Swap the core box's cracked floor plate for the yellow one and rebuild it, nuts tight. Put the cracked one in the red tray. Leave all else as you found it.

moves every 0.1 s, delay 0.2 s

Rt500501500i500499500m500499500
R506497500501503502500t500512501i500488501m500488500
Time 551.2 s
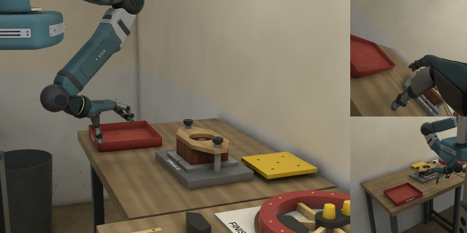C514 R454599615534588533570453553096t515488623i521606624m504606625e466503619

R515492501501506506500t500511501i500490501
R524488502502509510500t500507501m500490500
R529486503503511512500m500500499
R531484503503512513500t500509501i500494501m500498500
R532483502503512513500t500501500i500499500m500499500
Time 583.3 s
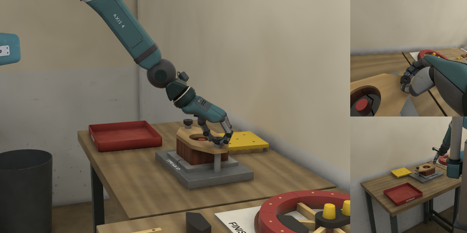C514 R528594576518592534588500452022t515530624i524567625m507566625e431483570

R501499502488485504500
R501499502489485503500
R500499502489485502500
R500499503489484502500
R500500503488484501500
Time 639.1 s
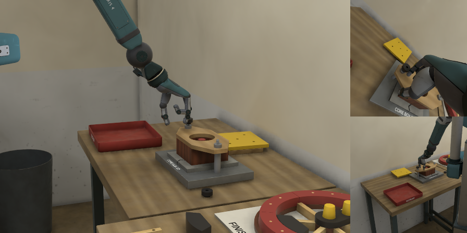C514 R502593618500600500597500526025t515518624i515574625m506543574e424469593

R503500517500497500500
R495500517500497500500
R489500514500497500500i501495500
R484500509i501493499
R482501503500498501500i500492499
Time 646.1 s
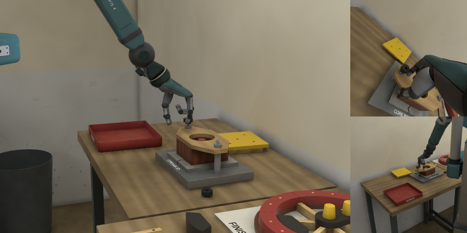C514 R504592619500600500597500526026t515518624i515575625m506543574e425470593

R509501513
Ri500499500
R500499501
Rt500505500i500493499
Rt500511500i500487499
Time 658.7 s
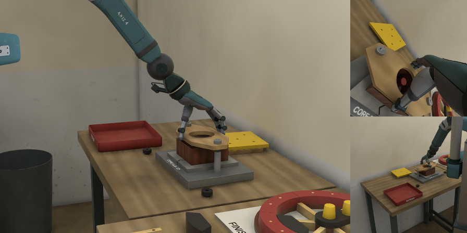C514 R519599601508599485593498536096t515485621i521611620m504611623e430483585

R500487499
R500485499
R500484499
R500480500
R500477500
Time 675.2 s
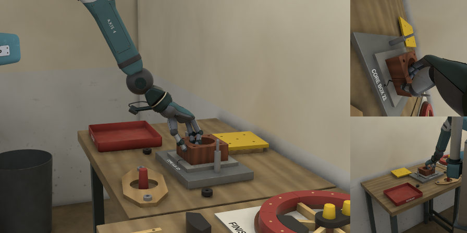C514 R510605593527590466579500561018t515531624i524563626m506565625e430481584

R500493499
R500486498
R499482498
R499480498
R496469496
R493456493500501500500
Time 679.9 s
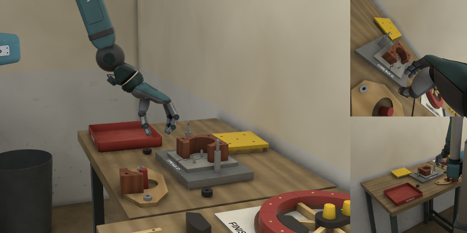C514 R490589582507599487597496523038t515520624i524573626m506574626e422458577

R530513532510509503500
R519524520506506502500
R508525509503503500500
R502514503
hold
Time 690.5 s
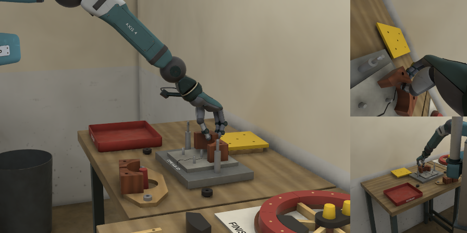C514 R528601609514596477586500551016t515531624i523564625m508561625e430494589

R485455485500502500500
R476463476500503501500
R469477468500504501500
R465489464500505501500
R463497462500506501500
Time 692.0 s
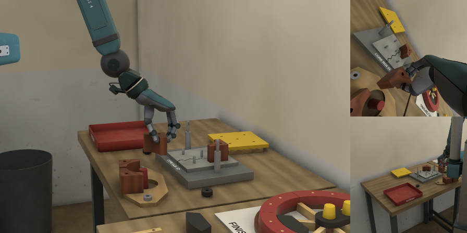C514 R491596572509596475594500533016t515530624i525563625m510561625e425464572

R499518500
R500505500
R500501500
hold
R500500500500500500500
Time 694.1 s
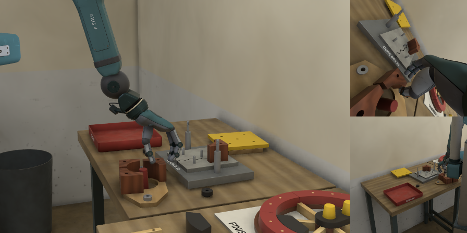C514 R491605572509596475594500533036t515521624i524573625m507572625e428473572

R534471523505503502500
R543484528506503502500
R546494531507504502500
R546499532507505501500
R546500533507505501500
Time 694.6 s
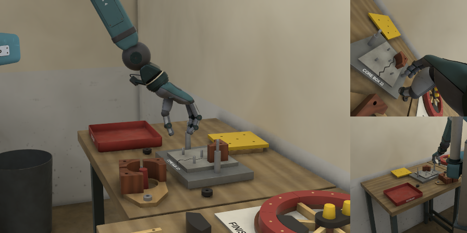C514 R506590582506598482596500529038t515520624i524574625m507573625e425464576

R545503532507505501500
R542508530507505501500
R531519521505504501500
R518527513503502500500
R507522505
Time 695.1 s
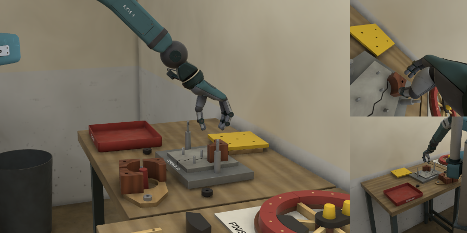C514 R529592598501600494598500520038t515520624i524574625m507573625e430483582

hold
hold
R499500500
R499502500
R499513501
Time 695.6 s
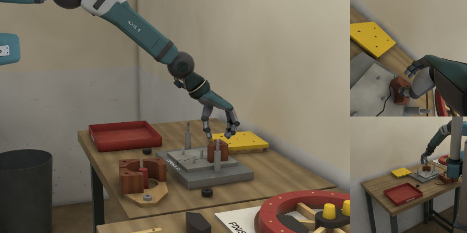C514 R532598600501600496598500519038t515520624i524574625m507573625e431496584

R499523501
R499519500
hold
hold
Rt500505500i500494500m500494500
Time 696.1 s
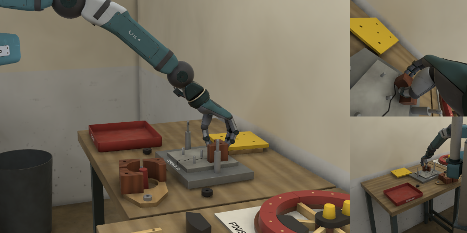C514 R531605601501600496598500519038t515520624i524574625m507573625e431502584

R500500500t500511500i500488500m500488500
Rt500511500i500488500m500488500
Rt500510500i499489500m500497500
Rt500503500i499494500m500503499
Rt501505499i499497499m499494498
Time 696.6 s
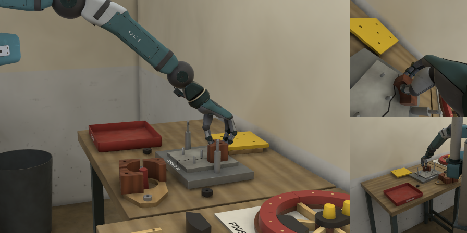C514 R532605601501600496598499519021t515528624i524563626m507566626e431502584

Rt503519493i498490496m499485495
Rt505532486i497484493m499479492
Rt505536483i497482492m499479490
Rt505536483i497482492m498479490
Ri497482493
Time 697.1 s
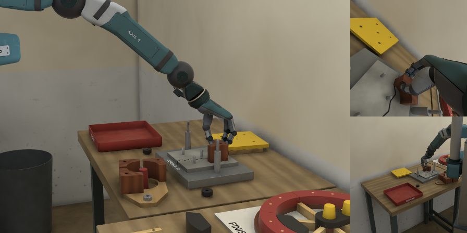C514 R531605601501600496598500519017t515530624i524560625m507565626e431502584

hold
R500500499500501501500
hold
hold
R499493498500500500500
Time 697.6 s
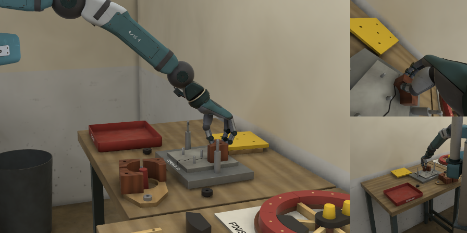C514 R532605601501600496598500519017t515531624i525561625m505565626e431502584

R499487498
R499483499
R499479499
R497467496
R493455491500501500500
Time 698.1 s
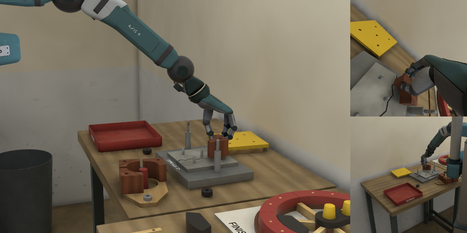C514 R531600601501600496598500519017t515531624i525561625m505565626e431498584

R484454482500503500500t503535483i496481492
R474464473500504501500
R467478467500505501500
R464490462500506501500
R462497461500506501500
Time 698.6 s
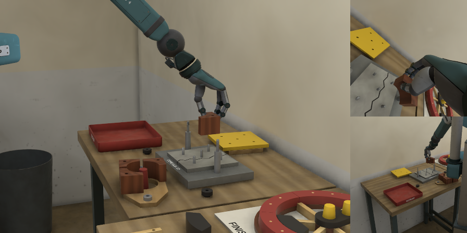C514 R524581593501600496599499515017t515531624i524560625m505564625e428475581

R461500459500506501500
R462501460500507500500
R463504460500507500500
R466514463500506501500
R469527467500506501500
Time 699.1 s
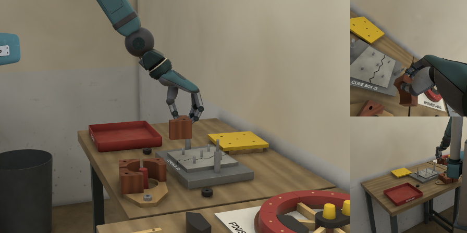C514 R504580573501600496600499503017t515531624i524560625m505564625e422459572

R478540476500504501500
R488549485500503500500
R495553493500501500500
R498551497t502535484m501480491
R500536499
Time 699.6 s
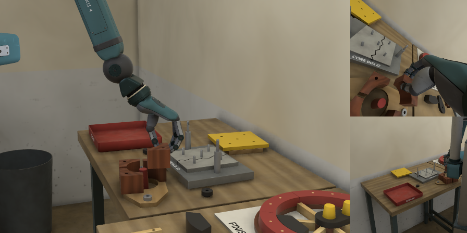C514 R493598561500600496600500495016t515531624i524560625m505564625e424464565

R500519499
R500506500
hold
hold
Rt507535484
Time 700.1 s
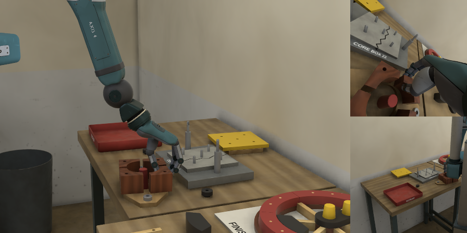C514 R492611561500600496600500495016t511531624i524559625m509565626e429478564

Rt505527489i497487495m497484494
Rt502510497i499496498m499494498
Rt500499500i500501500m500501500
Rt500497500i500503500m501503500
Rt500496500i500505500m501505500
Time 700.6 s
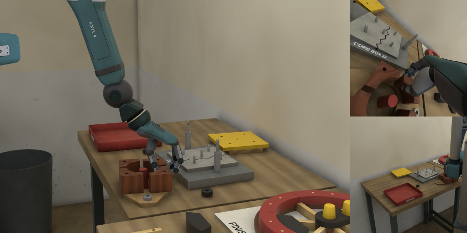C514 R492611561500600496600500495018t511530624i524560625m509565626e429478564

Rt502491500i500513500m499509499
Rt503492500i500511500m498506499
Rt503496500i499507500m497502499
hold
hold
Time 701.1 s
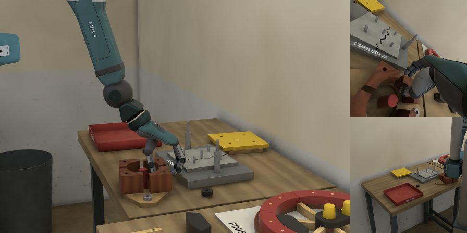C514 R492612561500600496600500495037t513521624i524572625m508574625e429478564

R500497500
R500485500
R500473500
R500477499
R499490499
hold
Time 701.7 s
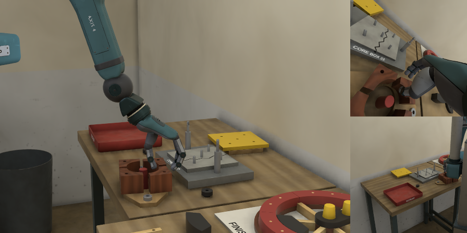C514 R492606561500600496600500495036t514521624i524572625m506573625e428473564

hold
hold
Rt501497501i500505501m500496498
R500500500t500487502i497516502m499483487
Rt500475501i495525501m499472467
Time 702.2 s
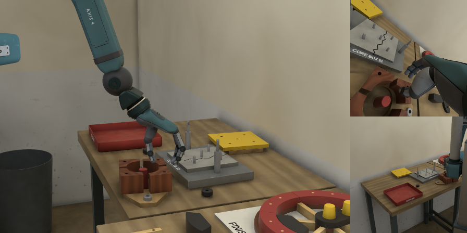C514 R492604560500600496600500495036t514521624i524572625m506573625e427471564

Rt500471499i493526498m500477458
Rt501478497i494518496m501488464
hold
Rm500500492
hold
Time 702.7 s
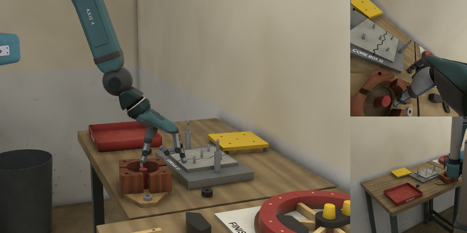C514 R492604561500600496600500495066t515491624i517602625m506544582e427471564

hold
R500481503499498500500t500514502i500484502
R500464507497495499500t500517502i500481502
R500463514495490497500t500516501i500483501
R500475521492486496500t500511500i500487500
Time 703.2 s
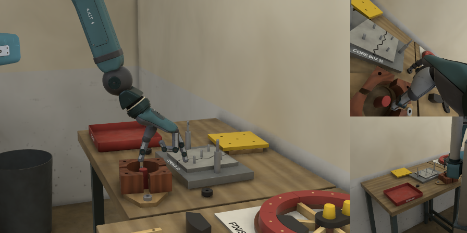C514 R492601561500600495600500496068t516490623i515602624m506544575e426469564

R500488525491484496500t500511500i500495500
R501496526490483495500t500507500i500494500
R500500526490483495500i500496500
R500501526490484494500t500503500
R499501526490484494500
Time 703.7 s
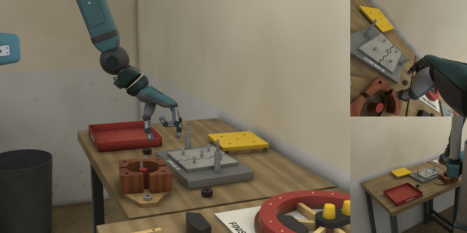C514 R493590570510598483598494520036t516511625i515582625m506544575e423459571

R499501526490484494500i500497500
R500501526490484494500t500512498i501487498m500500497
R500501526490485493500t500504500i500496500m500500499
R499501526490485493500t500499500i500503500m500500501
R499501526489485493500i499508501m500500502
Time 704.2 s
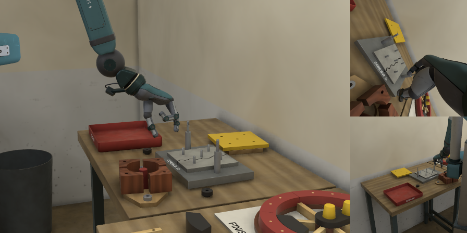C514 R494590583527592470587491549028t516516624i516575625m506544574e423461579

R499502526489485493500
R499502526489485492500
R499501526489485492500
R499502526489486492500
R499506526489486491500
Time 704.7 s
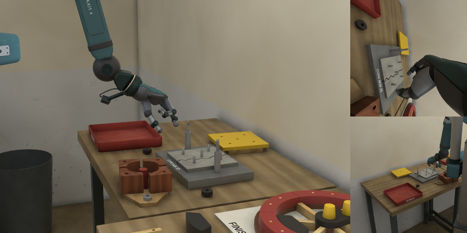C514 R494590596547580464569492572030t515515624i515578625m506544574e424464586

R499512526489486491500
R500527523490488492500
R500541519492490493500
R499546512495494496500
R499539505
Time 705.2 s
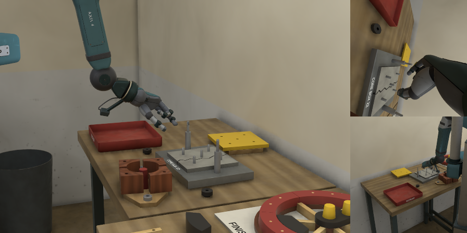C514 R495595608567565463549499587031t515515624i515578625m506544575e425473595

R499522502
R499508501
hold
hold
R500505500500500499500
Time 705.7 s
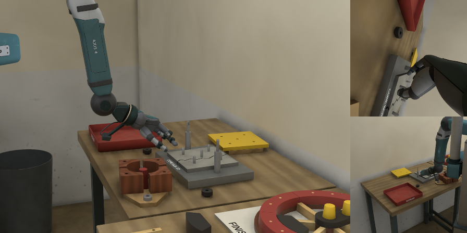C514 R495611611571560464544502590031t515515624i515578625m506544575e428489597

R501511499501500499500
R501515499501501499500
R501514499
R501509500
hold
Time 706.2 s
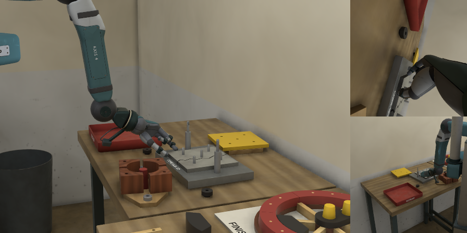C514 R495615611572560464544500590031t515515624i515578625m506544575e428493597

hold
Rt500507500i500494500
Rt500513500i500488500
Ri500488500
Rt501504499i501496499m500500499
Rt501505499i501494499m500500497
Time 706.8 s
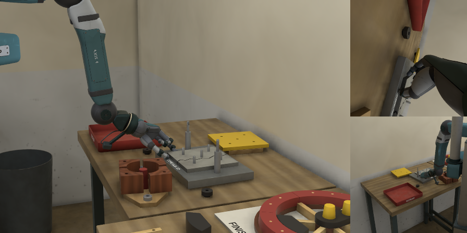C514 R496616611572560464544500590024t514520625i515574626m506544574e428496597

Rt501502499i501498499
Rt500503500i500497500m500500497
Rt500503499i500497499m500500497
Rt500502500i500498500m500500497
Rm500500497
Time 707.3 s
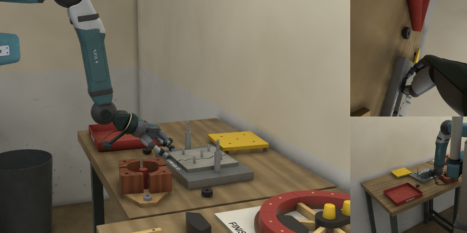C514 R496616611572560464544500590015t515526624i515568625m506544571e428496597

Rt500503500i500497500
Rt501504499i501496499
R502500499t501503499i501497499m500500499
R504500498
R504498498
R503495498499500501500t500504499i500496499m500500499
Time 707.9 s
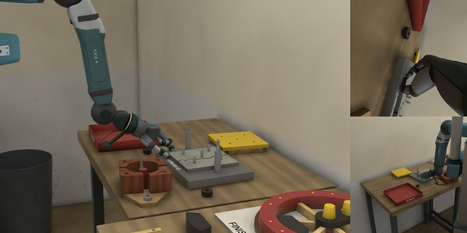C514 R496616611572560464544500590014t515527624i516568625m506544568e428496597

R503493499498499501500t500505499i500495499
R503491499497499501500m500500499
R503491499497499501500
R502492498498499501500
R501494497
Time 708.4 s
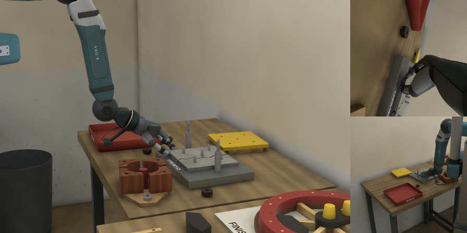C514 R496614611571560464543503590014t517527624i516568625m506544566e428493597

R501497496t498504499
R500499496504503499500
R501500497509505498500
R501501497511507498500
R501501497512507498500
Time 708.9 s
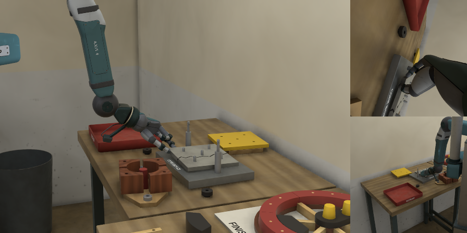C514 R496612611570561463544504590012t517529623i516569625m506544566e428490597

R501501497512506498500
R501501497512506497500
R500501497512506497500
R500502497512506497500
R501502497512505496500
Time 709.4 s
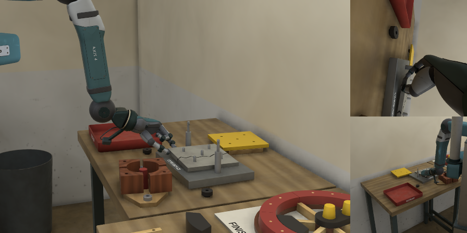C514 R495613611569565469553485584011t515530623i516569625m506544566e429494596

R501502496511505496500
R501502496511505496500
R501502497511504496500
R503501498508503497500
R505500499t501502500i500494499
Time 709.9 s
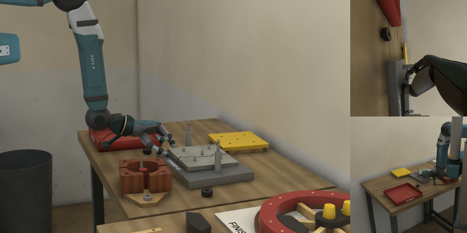C514 R495614612570567476558466574011t515530623i516569625m506544566e429499596

R504498502500500500500t501503500i500493499m500500499
R502498503499499500500t501504500i500493499m500501498
R501499503495498500500t501506499
R501500503491496501500t501508499i500495499m500501498
R501501503489496502500i500495499
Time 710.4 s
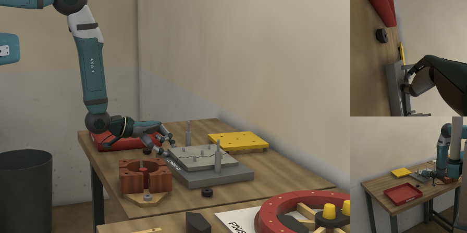C514 R496614613571567479558460571010t515528624i516564625m506544565e429501596

R501501503489495502500t500508498
R501501504488495501500t500499501i499506502m500499508
R501501504488494501500t499498501
R501501503490495500500
R501501501494497500500
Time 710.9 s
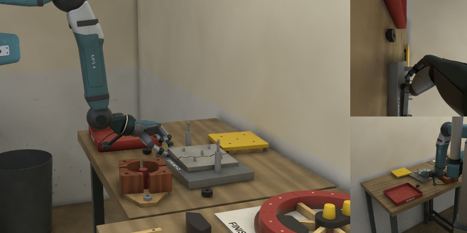C514 R495615613571564473553476581007t516530624i516559624m506545564e428498597

Rm500500502
Rm500500502
R500500500499500500500t499501499m500500502
R500501501497498500500m500500502
R500501501494497500500
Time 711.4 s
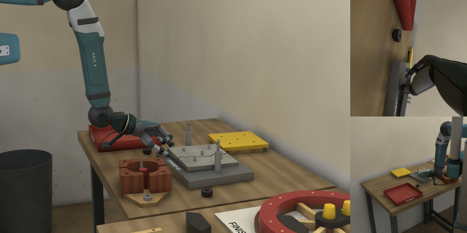C514 R495615614572562470549484586012t515527625i516566626m506544573e428498598

R499502502491495500500
R499502502489494500500t500502500
R499502502488494500500
R499502500490495499500
R502501494495499499500t499503499
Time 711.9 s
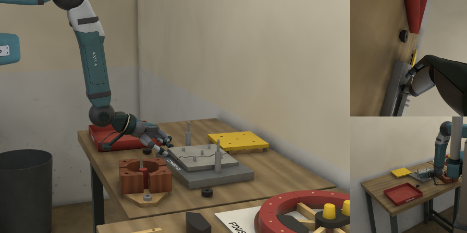C514 R495616614575557467543496590012t515527625i516566626m506544574e428497599

R504500489500502499500
R504500491502503499500
hold
hold
Rt498498500i499501499
